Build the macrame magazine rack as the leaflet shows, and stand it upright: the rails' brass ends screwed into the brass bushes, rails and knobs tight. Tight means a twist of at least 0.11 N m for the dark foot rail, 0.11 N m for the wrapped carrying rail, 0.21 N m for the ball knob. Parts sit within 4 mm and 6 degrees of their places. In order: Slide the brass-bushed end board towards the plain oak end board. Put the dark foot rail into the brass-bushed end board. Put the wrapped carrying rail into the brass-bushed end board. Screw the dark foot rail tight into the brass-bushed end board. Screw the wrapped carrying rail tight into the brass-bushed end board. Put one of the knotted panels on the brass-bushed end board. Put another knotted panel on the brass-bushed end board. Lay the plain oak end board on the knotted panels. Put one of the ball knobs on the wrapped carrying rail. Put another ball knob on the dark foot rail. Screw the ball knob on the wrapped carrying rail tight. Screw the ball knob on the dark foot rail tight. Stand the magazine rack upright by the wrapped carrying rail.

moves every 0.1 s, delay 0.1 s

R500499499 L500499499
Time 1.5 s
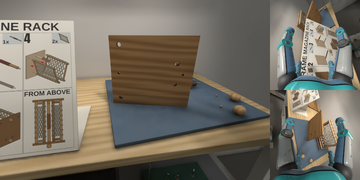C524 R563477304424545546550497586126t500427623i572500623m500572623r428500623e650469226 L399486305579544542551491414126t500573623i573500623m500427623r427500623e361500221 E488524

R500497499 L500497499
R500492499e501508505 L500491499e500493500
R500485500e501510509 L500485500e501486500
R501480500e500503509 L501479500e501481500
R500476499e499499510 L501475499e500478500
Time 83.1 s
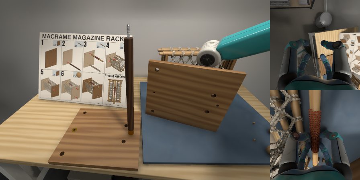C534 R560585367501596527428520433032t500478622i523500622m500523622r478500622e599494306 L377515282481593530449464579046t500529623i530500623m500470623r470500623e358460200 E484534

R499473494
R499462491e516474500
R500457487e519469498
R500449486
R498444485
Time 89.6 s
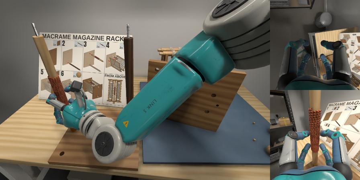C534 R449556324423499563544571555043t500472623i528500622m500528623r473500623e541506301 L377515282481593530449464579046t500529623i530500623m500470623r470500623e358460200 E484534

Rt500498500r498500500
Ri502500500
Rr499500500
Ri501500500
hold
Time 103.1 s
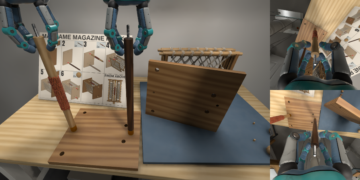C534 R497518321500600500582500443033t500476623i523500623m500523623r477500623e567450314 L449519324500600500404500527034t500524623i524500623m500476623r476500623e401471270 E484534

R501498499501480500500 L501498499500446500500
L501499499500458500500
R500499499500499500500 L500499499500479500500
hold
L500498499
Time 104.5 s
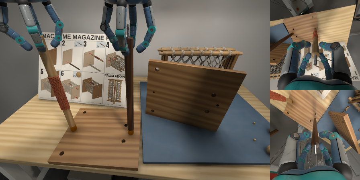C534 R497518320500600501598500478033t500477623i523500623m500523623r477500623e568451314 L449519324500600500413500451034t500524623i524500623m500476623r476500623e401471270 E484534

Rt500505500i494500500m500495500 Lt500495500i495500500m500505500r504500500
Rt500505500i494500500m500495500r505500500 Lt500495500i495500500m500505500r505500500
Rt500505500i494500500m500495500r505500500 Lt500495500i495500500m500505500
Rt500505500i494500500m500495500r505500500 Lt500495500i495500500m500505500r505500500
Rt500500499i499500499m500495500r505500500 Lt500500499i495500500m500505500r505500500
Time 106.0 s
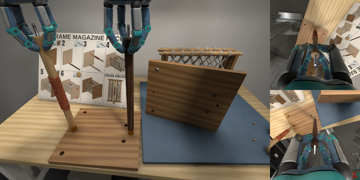C534 R497518320500600501531501405015t500486623i514500623m500514622r486500623e567447314 L449519324501600500415500552015t500515623i514500623m500487623r486500623e401470270 E484534

R501498499500554501500t500514493i480499489m500483491r518499490 L501498499500556500500t500488494i483501491m500516491r514501492
R501498498500554500500t500515492i478499488m500481489r520499488e498492498 L500498499500556500500t500489495i484501492m500515492r513501493
R501498498500554500500r520499488 L500498499501556500500i484501492r513501493
R501498498500555500500r520499488e497490497 L501498499501556500500i484501492r514501493
R501498498499555500500i478499487r520499488 L501498499500555500500
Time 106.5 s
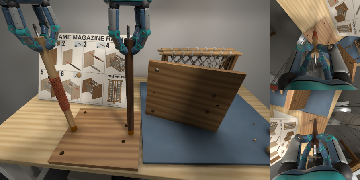C534 R497519320500600501435501424014t500486623i514500623m500514622r486500623e566444313 L449520324500600500502500600015t500515623i514500623m500487623r486500623e401470269 E484534

R501498498500554500500e496492497 L501498499500556500500
R501498498500554500500e496490496 L501498499500556500500
R501498498500554501500 L501499499500556500500i483501491r515501492
R501498498500554501500e496490496 L501499499500556500500i485501491r514501492
R501498498500554500500 L501498499500556500500i485501491r514501492
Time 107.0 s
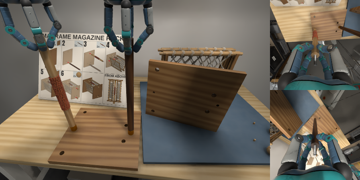C534 R497518321500600501401499515014t500486623i514500623m500514623r486500623e564439311 L449520324500600500587500549015t500515623i514500623m500487623r486500623e401469270 E484534

R500499498500554500500e493489495 L501499499500555500500t500488494i483501490m501517491r516501491
R500499498500555500500 L501499499500555500500t500489494i485501492m501515492r514501492
R501498498500554500500e494488494 L501498498500556500500i484501492r515501492
R501498498500554501500 L502498498500556500500t500487493i482501490m501518490r517501490
R501498498500554501500e492488493 L501498499500556500500t500489495i485501492m501515492r514501492
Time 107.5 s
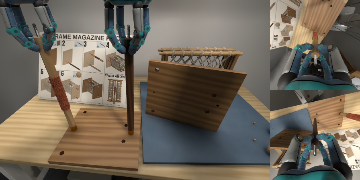C534 R497519320500600501461499592014t500486623i514500623m500514623r486500623e561433308 L449520324500600500586500449015t500515623i514500623m500487623r486500623e401468270 E484534

R501498498500554500500t500510495i484499492m500487493r514499492 L501498499500556500500i485501492m501515492r514501492
R500499498500554500500t500511494i483499491m500486492r515499491 L501498498500556500500i485501492r514501492
R500499498500554500500t500513494i481499490m500483491r517499490e490488492 L501499498500555500500i485501492r514501493
R501498499500554500500t500511494i483499491m500485492r515499491 L501498499500555500500i485501492m501515492r514501492
R501498499500555500500i484499492m500486493r514499492e488486489 L501498499500556500500t500488494i483501491m501517491r516501491
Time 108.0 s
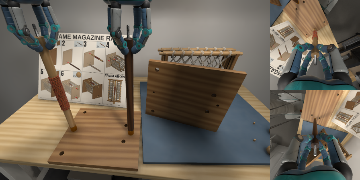C534 R497519320500600501557499582015t500486623i514500624m500514623r486500623e556427304 L449520324500600500500500400015t500515623i514500623m500487623r486500623e400468269 E484534

R501499499500555500500t500512493i482499490m500484491r516499491 L501498499500552500500t500489494i485501492m501514492r514501492
R501499498500554500500t500514492i480499488m500482490r518499489 L501498498500532500500i485501492m501514492r514501492
R501498499500550500500t500512494i482499490m500484492r516499491e486489488 L501498499500512500500i485501492m501514492r514501492
R501498499500531500500t500511494i483499491m500486492r515499491 Li485501492m501514493r514501493
R500498499501511500500t500511495i484499492m500487493r514499492 Li485501492m501514493r514501493
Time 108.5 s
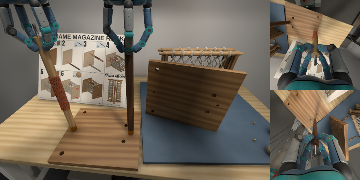C534 R497519320500600501600500500015t500486623i514500623m500514623r486500623e549420298 L449520324500600500443500418015t500515623i514500623m500487623r486500622e401468270 E484534

Ri484498492r514499493 Li485501492m501514493r514501493
R501498499500500500500i484498492r514498493 Li485501492m501514492r514501492
Rt500511494i484498492r515498492 Lt500488494i484501491m501515492r515501491
Ri484498492r515498492 Lt500489494i485501492m501514492r514501492
R501499499500499500500t500506497i492499496m500493496r508499496 Lt500494498i492501497m500507497r507501497
R501499499500498500500t500500501i499500500m500499500r500500501 Lt500499500i499500500m500500501r500500501
R501499499500494500500t500498500i501500500m500501500r498500500 L500498499500499500500t500501500i501500500m500498500r499500500
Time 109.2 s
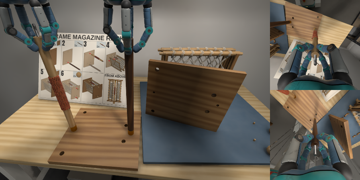C534 R497519320500600501600500496015t500486623i514500624m500514623r486500623e548419297 L449520324500600500443500418015t500515623i514500623m500487623r486500623e401468270 E484534

R501499499500490500500t500497500i502500500m500503500r497500500 L500499499500498500500t500503499i503500499m500497499r498500499
R500499499500478500500t500497499i504500499m500504499r497500499 L500499499500495500500t500504499i504500499m500497499r497500499
R500499498500462500500t500493499i509500499m500508500r492500499 L500499499500490500500t500507500i508500500m500492500r492500500
R500498499500451500500r493500500 L501498499500478500500
R500498499500447500500i505500500e511511510 L501499499500461500500
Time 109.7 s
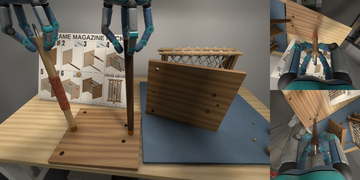C534 R497519320500600501595500531025t500480623i519500623m500519622r481500623e552422300 L449520324500600500450500413025t500520623i519500623m500482623r481500623e401468270 E484534

R500499499500447500500 L500499499500450500500i502500500
R500499499501447500500 L500499498500446500500
R501499499501447500500e510511508 L500498498500446500500m500499500
R501498499500447500500 L501498499500445500500
R500498499500447499500 L500498499500445500500
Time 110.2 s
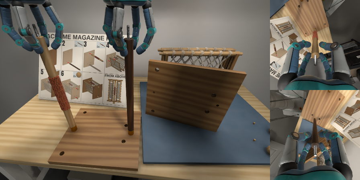C534 R497519320500600501526499597034t500476623i524500623m500523623r476500623e558428305 L449520324500600500535499406034t500524624i524500623m500477623r476500623e400468270 E484534

R500499499500447500500e507512507 L500499499500445500500e500504500
R500499499500447500500 L500499499500446500500
R500499499500447500500 L501499499500446500500
R501499499500447500500e505511505 L500498499500446501500
R501498499501447500500 L500498499500446501500
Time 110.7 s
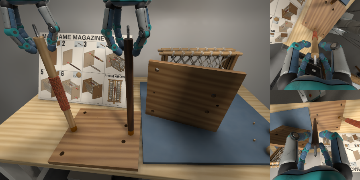C534 R497519320500600501433499574034t500476623i524500623m500523623r476500623e562436309 L449520324501600500598499481034t500524624i524500623m500476623r476500623e401469270 E484534

R500498498501447500500 L500498499500446500500
R500499499500448499500e503510504 L500498498501446500500
R500499499500447499500 L500499499500445500500
R500499499500447500500e503508503 L501499499500446500500
R501499499500447500500 L501499499500446500500
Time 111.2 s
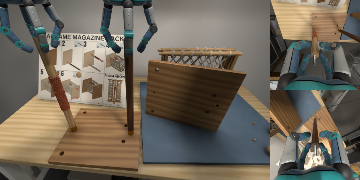C534 R497519320500600501401500485034t500476623i524500623m500523623r476500623e564441312 L449520324500600500568500574034t500524624i524500623m500476623r476500623e401469270 E484534

R500498499500447500500 L500498499500445500500
R500498498500447500500e502507502 L500498499500445500500
R500498499501447500500 L500498499500446500500
R501499499501447500500 L500498498500446500500
R501499499500447500500e502507502 L501498499500445500500e500505500
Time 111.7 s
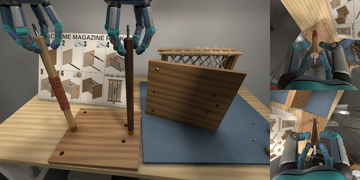C534 R497518320500600501459501409034t500476623i524500623m500523623r476500623e566445313 L449520324500600500473501596034t500524624i524500623m500476623r476500623e401469270 E484534

R500499499500446500500 L501499499500445501500
R500498499500447500500 L500500499500446501500
R500499499500447500500e501507502 L500499499500446500500
R500498499500447500500 L500498499500446500500
R500499498500447500500e501504501 L500498499500445500500
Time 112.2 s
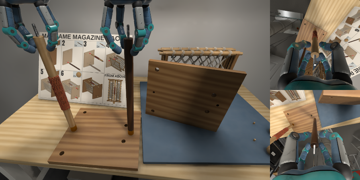C534 R497519320500600501554501416034t500476623i524500623m500523623r476500623e567449314 L449520324500600500404500528034t500524624i524500623m500476623r476500623e401471270 E484534

R500499499501447500500 L500499499500445500500
R501499499501459500500 L501499499500458500500
R501499499500480500500 L501498499501480500500
L500498499501495500500
R500498499
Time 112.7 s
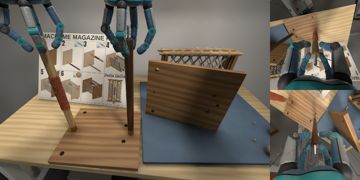C534 R497519320500600501597500477034t500476623i524500623m500523623r476500623e568452315 L449520324500600500413500451034t500524624i524500623m500476623r476500623e401472270 E484534

R500498499500500500500
hold
hold
R501499497t500504500i495500500m500495500r504500500 Lt500494500i495500500m500505500r505500500
R501499495
Rt500504500i495500500m500495500r505500500 Lt500494500i495500500m500505500r505500500
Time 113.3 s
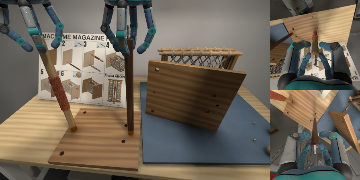C534 R497519320500600501598500478032t500477623i523500623m500523623r477500623e568452315 L449520324500600500413500451032t500523624i523500623m500477623r477500623e401472270 E484534

Rt500504500i494500500m500495500r505500500 Lt500494500i494500500m500506500r505500500
R500499499t500504500i494500500m500495500r505500500 Lt500494500i495500500m500505500r505500500
Rt500504500i499500499m500495500r505500500 Lt500494500i494500500m500506500r505500500
Rt500499500i500500499m500495500r505500500 Lt500500499i494500500m500506500r505500500
Rm500495500r505500500 Li499500500m500501500r506500500
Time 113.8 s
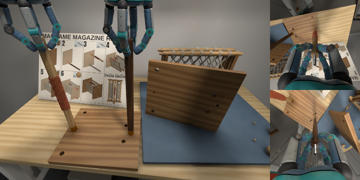C534 R497519320500600501597500478019t500483623i518500624m500515623r484500623e568451315 L449520324500600500413500451017t500515624i516500624m500484624r484500623e401472270 E484534

Rm500495500r505500500 L501499499t500491496i491500495m500509495r508500496
R500499499500504500500m500494500r505500500 L501499499500504500500t500485494i484500491m500516491r515500491
R500499499500522500500m500500499r506500500e499496499 L501499499500523500500t500483492i480500488m500519488r518500488
R500499499500543500500t500504498i493500497m500493496r506500496 L501499499500544500500t500487493i484500491m500516491r515500491
R501498499500552500500t500510496i485500493m500485491r513500491 L501498499500553500500t500487493i483500491m500516491r515500491
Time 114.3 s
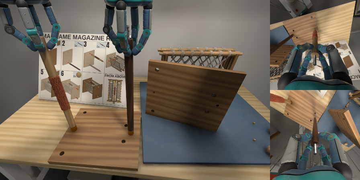C534 R497519319500600501593500464017t500481623i519500624m500511624r489500624e568451314 L449520324500600500407500464014t500514624i514500623m500486623r486500623e401471270 E484534

R501498500500554500500t500514493i479500489m500480488r519500487e499494499 L501498499500556500500t500485493i482500490m500518490r517500490
R501498500501555500500t500511495i485500493m500487493r514500492 L501498499500556500500t500484492i480500489m500520489r519500489
R501498500500555500500t500512494i484500492m500486492r515500491e498491498 L500499499500556500500i480500488m500520488
R502499499500555500500t500514493i482500490m500484490r516500489 L500499499500555500500t500484491
R503498499500555500500t500515492i480500489m500482488r519500487 L500499500500555500500i479500487m500522487r520500488
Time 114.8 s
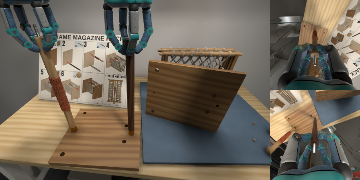C534 R496519319499600501521501402014t500482623i517500623m500508622r491500623e567448314 L449520324500600500421501561014t500513624i514500623m500486623r486500623e401470270 E484534

R503498499500555500500e498491497 L500499500500556500500
R503498499499555500500r518499488 L499500500501556500500
R504498498499555499500i481499490m500482489r518499488 L498500499501555500500
R504498497499555499500e497490497 L499500499500555501500
R505498496499554499500e497488496 L499500500500555501500
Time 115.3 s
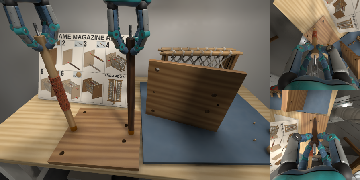C534 R496519320499600501427500432013t500482623i516500622m500508622r491500623e566444312 L450519324501600500512500599014t500513624i513500623m500486623r486500623e401469269 E484534

R504498495499554499500e497491497 L498500499501556500500
R504498494499555499500e497491497 L498500499501555500500
R504499493499555500500i481499489m499482488r519499488e497489496 L498500500500555501500
R504499493499554500500i481499490m499481488r519499488e496488495 L499500500500555501500
R503499492498554500500i481499490m499481488r519499488e495489495 L500499500501555500500
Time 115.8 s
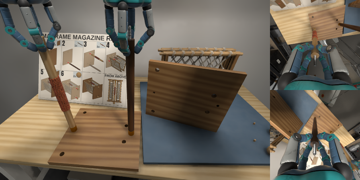C534 R496519321499600502404498527013t500482622i516500622m500509623r490500623e564438310 L450520323500600499592500540014t500513624i513500623m500486623r486500623e401469269 E484534

R502499492498555500500i481499489m499481488r519499488e494490495 L499499500501556500500
R502499491498554500500i480499489m499481488r519499488e494490495 L500499500501556500500
R502499493499554500500i480499489m499481488r518499489e493490495 L501499500500556500500
R501499493499554500500i480498489m499481488r518498489e492489494 L501499500501555500500
R500499493499555500500i480498489m499481488r518498489e491488493 L501499500501556500500
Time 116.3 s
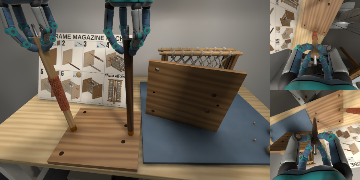C534 R497519321499600502472498596013t500482622i517500623m500509623r491500622e561433308 L449520323500600499581499441014t500513624i513500623m500486623r486500623e400469269 E484534

R500499494499554500500i480498489m499481488r517498489e490488492 L502499500500556500500
R499499495499554500500i480498488m499482488r517498489e490488492 L502499500500556500500
R500498497499555501500i479498488m499482488r517498489e489487491 L503499499500557499500
R499498498500555501500i480498488m498482488r517498489 L503499499500557499500
R499498498500554500500i480498489m498482489r517498490 L503498499500552500500i480500489r521500487
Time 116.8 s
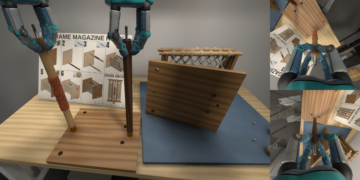C534 R497519320500600501567500574013t500482622i517500623m500508622r491500622e556426304 L449520324500600499490499401014t500513624i513500623m500486623r486500623e400468269 E484534

R499498500500554500500i480498489m498482489r517498490e486488489 L503498499500532500500
R499498501500551501500i480498489m498483489r517498490 L503499499500512499500
R499498501501532501500i480498489m498482489r517498490
R499498500501511500500t500515492i480498488m498482488r517498489
R499498499500502500500i479498488m498482488r517498489
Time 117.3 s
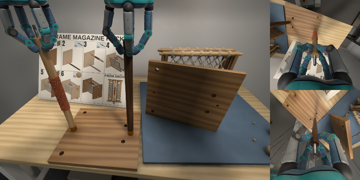C534 R497520319500600501600500495013t500482622i517500623m500508622r491500623e550421299 L449520324500600499443500418014t500513624i514500623m500486623r486500623e400468270 E484534

Ri479498488m498482488r516498489
Rt500512495i484498492m499487492r513498493 Lt500488494i484500492m500517491r516500491
R499498499500498500500t500504499i494499498m499495498r504499498 Lt500496498i494500497m500506497r506500497
R499498499500496500500t500499500i501500500m500501500r499500500 Lt500501500i501500500m500499500r499500500
R499498500500491501500t500498500i502500500m500502500r498500500 L502499499500498500500t500502500i502500500m500498500r498500500
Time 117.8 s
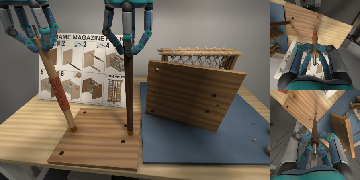C534 R497519319500600501600500494014t500482623i518500623m500509623r491500623e550421299 L449520324500600499443500418015t500514624i514500623m500486623r486500623e400468270 E484534

R499499499500484501500t500497499i503500499m500503499r497500499 L502499499500496500500t500503500i503500500m500497500r497500500
R499499499500469500500t500496499i503500499m500503499r496500499 L501499499501492500500t500503500i504500500m500496500r497500500
R500498499501455500500t500492500i509500500m500516499r484500500e509509508 L500499499501485500500t500509499i508500500m500492500r491500500
R500498499501448500500t500495501i509500501m500518500r486500501 L500498499500470500500t500507499r492500499
R500498499500447500500i504500501r489500501 L500498499500455500500r496500500
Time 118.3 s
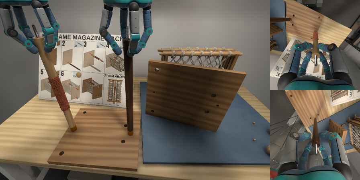C534 R497519320500600501593500538026t500476622i523500623m500516622r484500622e553423302 L449520324500600500454500411026t500520624i519500623m500481623r480500623e400468269 E484534

R501499499500447500500m500505500e510512509 L501498499500447500500t500501500m500498500
R501499500500447500500i499500500m500500501 L500499499500446500500
R500499499500447499500 L500499498500446500500
R500499499501447499500e507512507 L500498499500445500500
R500499499501447500500m500499500 L501498499500445500500
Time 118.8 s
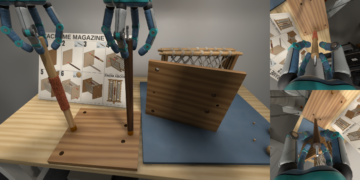C534 R497519320500600501518499598042t500473623i527500623m500528623r474500623e559430307 L449520324500600500545500411035t500524623i524500623m500476623r476500623e400468270 E484534

R500499499500447500500e506511506 L501498499500446500500
R500498499500447500500 L500499499500446500500
R500498499500446500500 L500499499500445500500
R500499499500447500500e504510504 L500499499501446500500
R500499499500447500500 L500498499501446500500
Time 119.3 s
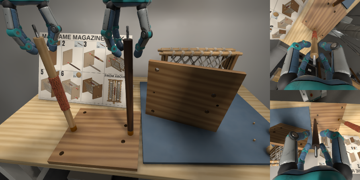C534 R497519320500600501427499568041t500473623i527500623m500527623r473500623e563437310 L449520324500600499600500492035t500524623i524500623m500476623r476500623e401469270 E484534

R500498499500446499500 L500498499500445500500
R500498499501446500500e503509504 L500498499500445500500e501504500
R500499499501447500500 L501499499500445500500
R500499499500447500500 L501499498500446500500
R500499499500446500500e502507502 L500498499500446500500
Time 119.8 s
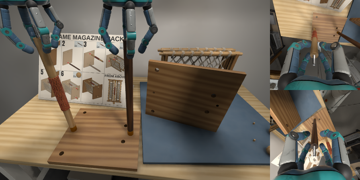C534 R497519320500600501403500476041t500473623i527500623m500527623r473500623e565442312 L449520324500600500560500580035t500524623i524500623m500476623r476500623e401470270 E484534

R501498499500446500500 L500498499500445500500
R500498499501447500500 L500499499500445500500
R500498499501447500500 L500499499500446500500
R501499499500447500500e501506502 L500499499500446500500
R500499499500447500500 L500499499500445500500
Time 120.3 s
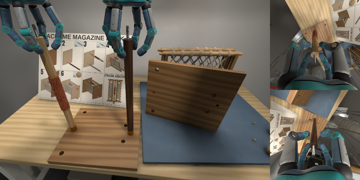C534 R496519320500600501468501405041t500473623i527500623m500527623r473500623e566446313 L449520324501600500463500593035t500524623i524500623m500476623r476500623e401470270 E484534

R500498499501447500500 L501498499500446500500
R500498499501447500500e501505501 L501498499500446500500
R500499499500447500500 L500498499500445500500
R500499499500447499500 L500499499500446500500
R500499499500446500500e501505501 L500499499500446500500
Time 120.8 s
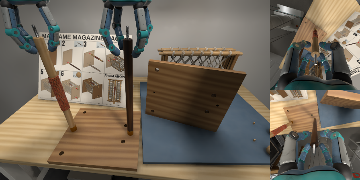C534 R496519320499600501562501421041t500473623i527500623m500527623r473500623e567449314 L449520324500600500401500517035t500524623i524500623m500476623r476500623e401471270 E484534

R500498500500450500500 L501498499500449500500
R501498499501469500500 L501498499500468500500
R501499499501489500500 L500498499500489500500
L500499499500498500500
hold
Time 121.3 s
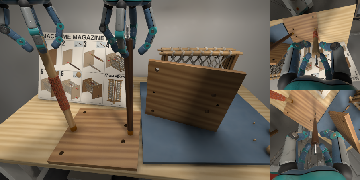C534 R496519320500600501598500478041t500473623i527500623m500527623r473500623e567451315 L449520324500600500413500450035t500524623i524500623m500476623r476500623e401471270 E484534

Rt500505500i495500500m500495500r504500500 Lt500495500i495500500m500505500r505500500
R500499498i494500500r505500500 L499498499t500494500i494500500m500506500r506500500
R500499497t500505500m500495500r505500500 L499498500t500494500i494500500m500506500r506500500
Rt500505500i494500500m500494500r505500500 L499498500t500494500i494500500m500506500r506500500
Rt500505500i494500500m500494500r505500500 Lt500494500i494500500m500506500r506500500
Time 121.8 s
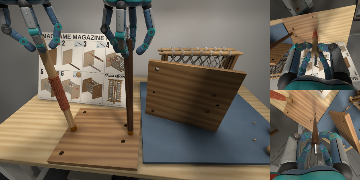C534 R496519320500600501598500478031t500479623i522500623m500523623r478500623e567451315 L449520324500600500413500450023t500518623i518500624m500482624r481500624e401471270 E484534

Rt500505500i494500500m500494500r505500500 Lt500494500i494500500m500506500r506500500
Rt500505500i494500500m500494500r506500500 Lt500500499i498500499m500506499r506500499
Rt500505500i499500499m500494500r506500500 Lt500495497i494500497m500506497r505500497
Rt500500499m500494500r506500500 Lt500489495i485500493m500513493r513500493
R501499498m500494499r506500499 Lt500486494i482500491m500516491r516500491
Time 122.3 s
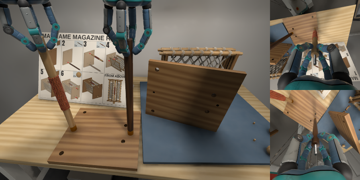C534 R496519320500600501598500478017t500484624i518500624m500514624r486500624e567451314 L449520324500600500413500450016t500515624i515500624m500486624r486500624e401471270 E484534

R501499498500503500500m500499499r506500499 L501498499500504500500
R501499499500522500500i498500499m500497498r502500499 L500498499500523500500t500488494i483500491
R500498499500541500500t500507497i490500496m500490495r508500496 L500498499500544500500
R500498499500550500500t500512495i484500492m500484492r514500492e499494499 L501499499500554500500
R501498499500552501500i483500492r514500491 L501499499500555500500
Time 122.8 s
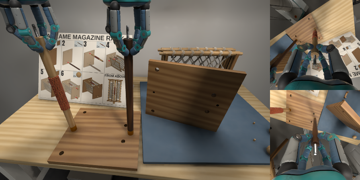C534 R496519319500600501581501441015t500483623i518500623m500511623r489500623e567451314 L449520324500600500400500492014t500514624i514500624m500486624r486500623e401471270 E484534

R501498500500552500500t500513494m500485492r515500491e499492498 L500498499500555500500
R501498499500553500500m500486492 L500498499500556500500
R502498499500553500500t500514493i482499491m500484491r516499490 L500499499501556500500
R502498499500552500500t500516492i480499489m500482489r518499489e499492498 L500499500501556500500t500487492i481500489m500518489r517500490
R503498498499552500500i480499489m500481489r519499488 L499499500500555500500t500486492i479500488m500520488r519500489
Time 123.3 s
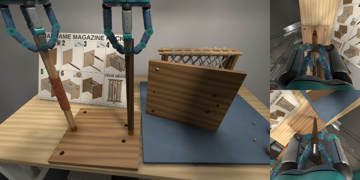C534 R496519320499600501496501400014t500483623i517500623m500510623r490500623e567448314 L449520324501600500443500582014t500514624i514500624m500486624r486500623e401470270 E484534

R503498498499553500500i480499489r519499488 L499499499500555500500t500485491i478500486m500522486r521500487
R503499497499553499500i480499489m500482489r519499488e498490497 L499499499501556501500
R503499496499552499500i480499489r519499488 L499499499501555501500i478500487
R503499496499552499500t500516491i480498489r520499487 L499499500500556500500
R504499495499552500500i481498489r520498487e498491497 L499499500500556500500
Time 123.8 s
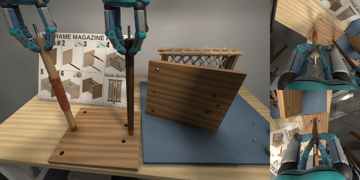C534 R496519320499600501415500448013t500483623i516500623m500510623r490500623e565443312 L449520324500600500542500591014t500513623i514500623m500486623r486500623e401469270 E484534

R503499494499552500500i481498489r520498487 L499499500501555500500
R503499494499553499500i481498489r520498487 L499499500501555500500
R503499493498552499500i481498489m500481488r520498487e496490496 L499499500501555500500
R502499493499552500500i481498489r520498487 L500499500501556500500
R502499492499552500500i480498489r520498487 L500498500501556500500
